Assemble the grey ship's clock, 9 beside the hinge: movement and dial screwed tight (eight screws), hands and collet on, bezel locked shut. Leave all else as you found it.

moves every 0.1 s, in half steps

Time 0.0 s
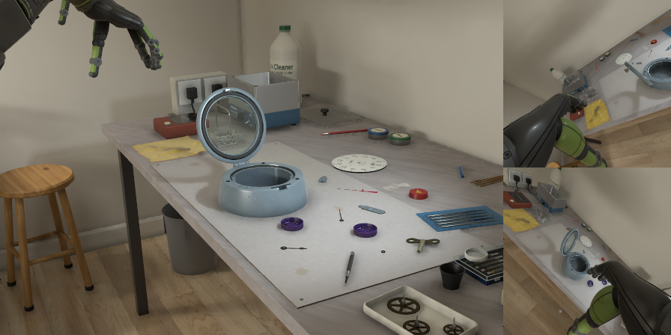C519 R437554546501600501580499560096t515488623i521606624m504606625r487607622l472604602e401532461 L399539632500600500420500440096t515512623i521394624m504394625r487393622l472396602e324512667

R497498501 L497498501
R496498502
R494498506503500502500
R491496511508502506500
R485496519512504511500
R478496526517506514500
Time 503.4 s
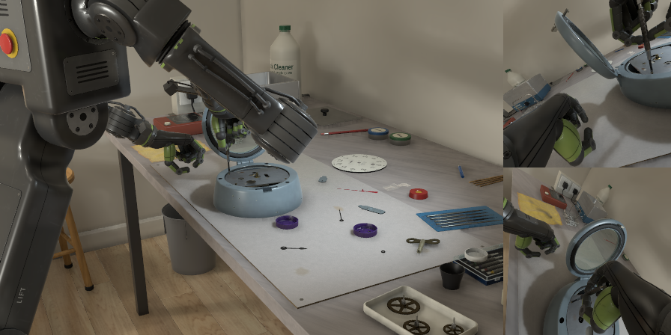C519 R483613593503600506543493590000t517535606i519553608m506545562r490543556l478542551e511576500 L458636625537593499421531447003t517466607i518440607m506457574r490460566l479461559e353568631

R498500496501598498500
R498500496498596499500
R498500496498566499500
R498500496498528499500
hold
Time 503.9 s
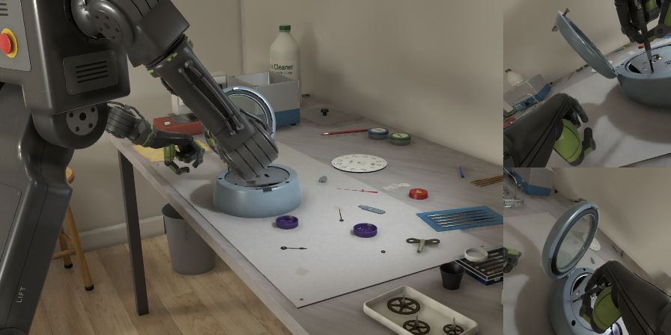C519 R483613593505600504585493552000t517535606i519553608m506545562r490543556l478542551e495588513 L458636625537593499421531447003t517466607i518440607m506457574r490460566l479461559e353568631

hold
R499494497498500499500
R498488499498492499500
R499488502498454499500e543476476
R502492501500414500500e575454442
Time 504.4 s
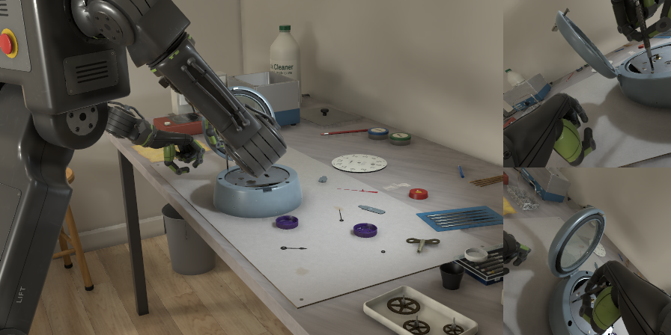C519 R483611593506600503570494571000t517535606i519553608m506545562r490543556l478542551e499586511 L458636625537593499421531447003t517466607i518440607m506457574r490460566l479461559e353568631

R501496498502396501500e585438427
R499498497502392501500
R499498497501394503500
R498496499501398503500
R498494499503404502500e552420498
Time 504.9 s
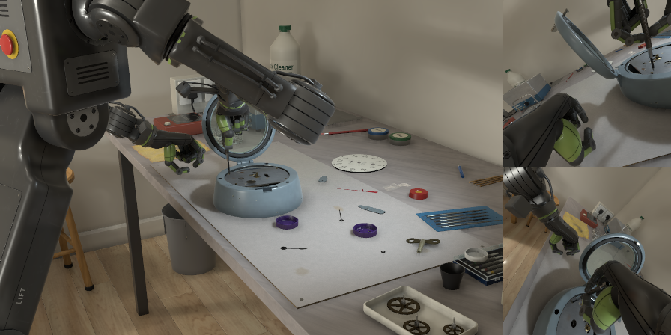C519 R482612593500600505481495598000t517535606i519553608m506545562r490543556l478542551e518568498 L458636625537593499421531447003t517466607i518440607m506457574r490460566l479461559e353568631

R500494500503414502500
R503496499502420501500
R500496500501420503500
R497496501501420503500
R497496501502414501500
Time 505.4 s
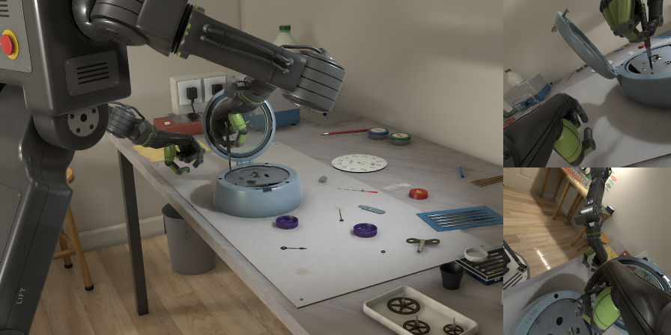C519 R483611593496600504419494558000t517535606i519553608m506545562r490543556l478542551e524557506 L458636625537593499421531447003t517466607i518440607m506457574r490460566l479461559e353568631

R496496499502402501500
R497496498502394501500
R497496498500392500500
R497498498500392500500e463478610
R497498498500392500500
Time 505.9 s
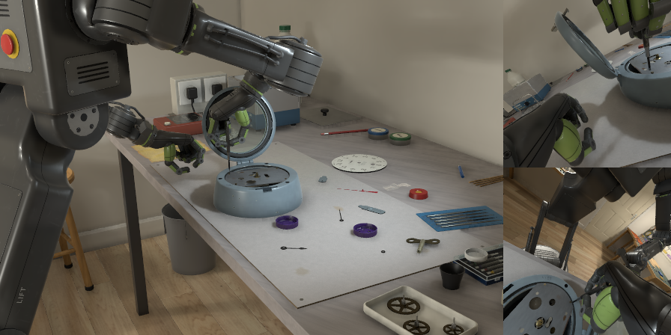C519 R482611593493600499407493464000t517535606i519553608m506545562r490543556l478542551e517556531 L458636625537593499421531447003t517466607i518440607m506457574r490460566l479461559e353568631

R498496496498416499500
R498498496499458497500
Re497490512
hold
R502498497
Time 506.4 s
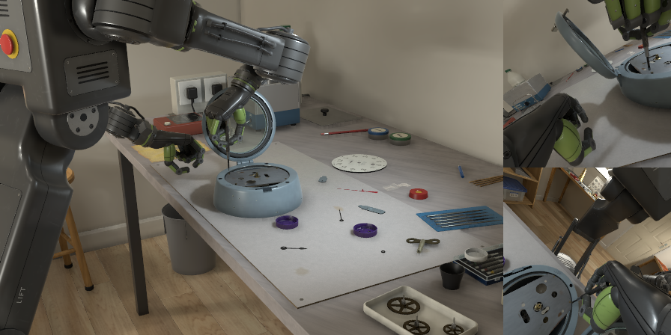C519 R482611593494600497421494439000t517535606i519553608m506545562r490543556l478542551e512553541 L458636625537593499421531447003t517466607i518440607m506457574r490460566l479461559e353568631

hold
hold
hold
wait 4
R501500496
hold
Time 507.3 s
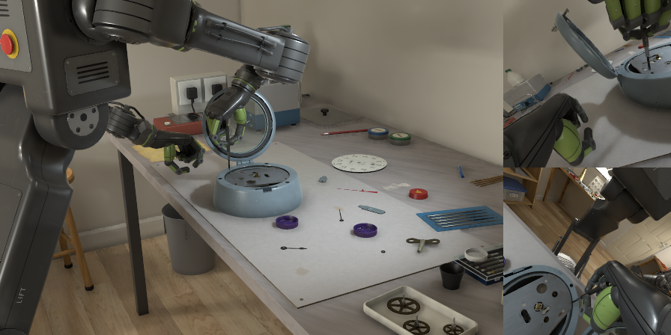C519 R482611593495600497421494439000t517535606i519553608m506545562r490543556l478542551e512553541 L458636625537593499421531447003t517466607i518440607m506457574r490460566l479461559e353568631

hold
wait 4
R498500496500498500500
R497502493
R497502493
hold
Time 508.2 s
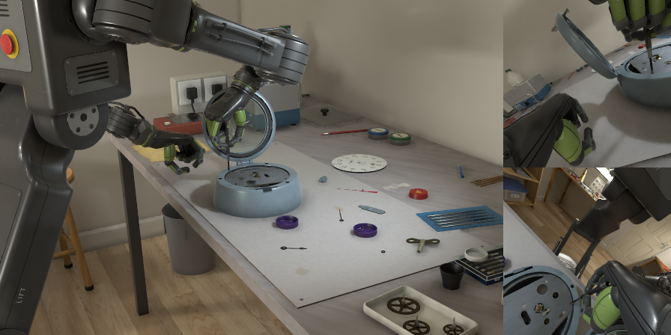C519 R482612592495600497422494438000t517535606i519553608m506545562r490543556l478542551e512553540 L458636625537593499421531447003t517466607i518440607m506457574r490460566l479461559e353568631

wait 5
R501500498
R501502498
R499502497500508500500
R498502499500520500500
R498502499500544500500
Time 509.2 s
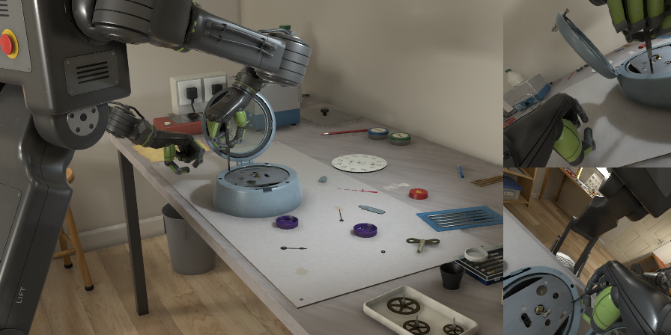C519 R482612592494600497418494444000t517535606i519553608m506545562r490543556l478542551e513554539 L458636625537593499421531447003t517466607i518440607m506457574r490460566l479461559e353568631

R499504497500566500500
R501504498500582500500
R501504498500592500500e533510414
R501504498500596500500
R500504500500598500500
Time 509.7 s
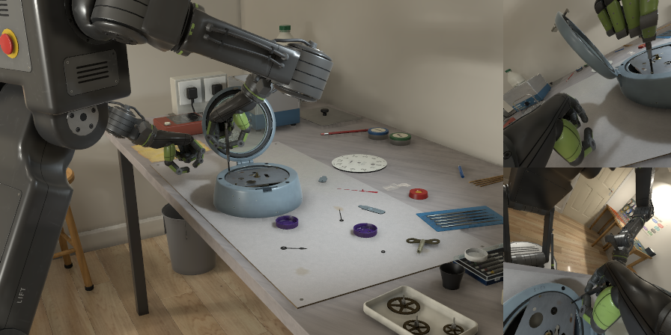C519 R482612593494600501401494516000t517535606i519553608m506545562r490543556l478542551e521556519 L458636625537593499421531447003t517466607i518440607m506457574r490460566l479461559e353568631

R500504500503594499500
R501504498503590499500
R498504499500588500500e501516438
R496504499500588500500e477552444
R498504499500590500500e452586449
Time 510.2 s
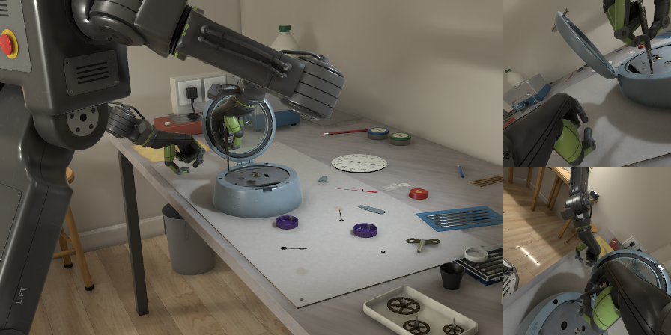C519 R482612593498600505446494584000t517535606i519553608m506545562r490543556l478542551e522561501 L458636625537593499421531447003t517466607i518440607m506457574r490460566l479461559e353568631

R501504498500592500500e444586465
R503504499501594498500
R502502501501596498500
R502502501501598498500
R501502498499598497500
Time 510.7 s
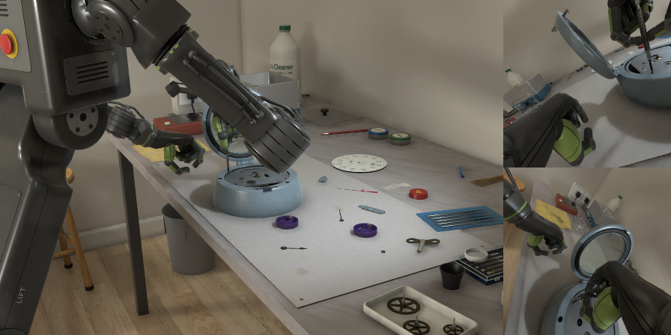C519 R483613594503600506530493595000t517535606i519553608m506545562r490543556l478542551e506582499 L458636625537593499421531447003t517466607i518440607m506457574r490460566l479461559e353568631

R501502498498598499500
R501502498498598499500
R499502497499576497500
R498500496499538497500
hold
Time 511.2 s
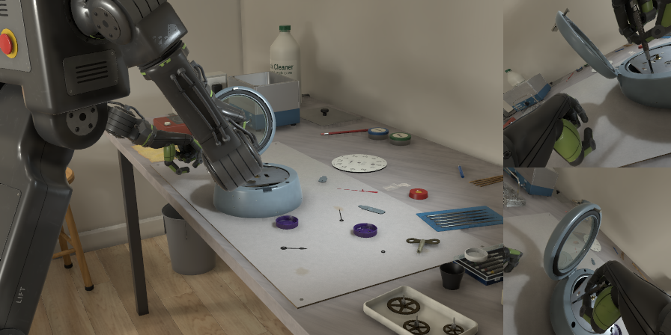C519 R483613594506600503584493553000t516535606i519553608m506545562r490543556l478542551e488593512 L458636625537593499421531447003t517466607i518440607m506457574r490460566l479461559e353568631

hold
R500496493503500499500
R498490492507492500500e516496484
R501490496507456500500e548480457
R500492500503416499500e579458435
